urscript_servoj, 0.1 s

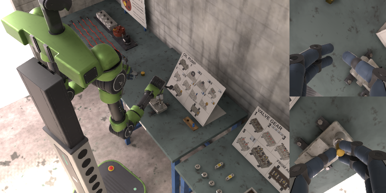R joints -9 -4 103 21 -61 146, 503 -121 978, 6 1 -100, -78 -62 -5, 2, tips 0 -10 145, 12 11 146, -12 8 146. L joints 0 -11 104 50 -54 94, 524 144 988, 46 -8 -88, 41 -87 29, 14, tips 0 16 145, 12 -15 147, -12 -15 147. Torso joints 817. Base. Camera -474 -1051 2517, 45 49 -75, 68 -73 -8
servoj([-0.1526, -0.0670, 1.7942, 0.3702, -1.0640, 2.5448]) # right
rq_move(251) # right
set_thumb([0.000, -0.010, 0.145]) # right
set_index([0.012, 0.011, 0.146]) # right
set_middle([-0.012, 0.008, 0.146]) # right
servoj([0.0069, -0.1899, 1.8169, 0.8727, -0.9470, 1.6340]) # left
rq_move(227) # left
set_thumb([0.000, 0.016, 0.145]) # left
set_index([0.012, -0.015, 0.147]) # left
set_middle([-0.012, -0.015, 0.147]) # left
set_torso([0.817])
set_base([0.000, 0.000, 0.0000])

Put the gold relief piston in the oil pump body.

servoj([-0.1779, -0.0344, 1.7686, 0.3424, -1.1185, 2.6005]) # right
rq_move(255) # right
set_thumb([0.000, -0.003, 0.142]) # right
set_index([0.012, 0.003, 0.144]) # right
set_middle([-0.012, 0.004, 0.144]) # right
servoj([0.0067, -0.1924, 1.8199, 0.8732, -0.9469, 1.6337]) # left
set_thumb([0.000, 0.017, 0.146]) # left
set_index([0.012, -0.016, 0.147]) # left
set_middle([-0.012, -0.016, 0.147]) # left
set_base([0.000, 0.000, 0.0002])
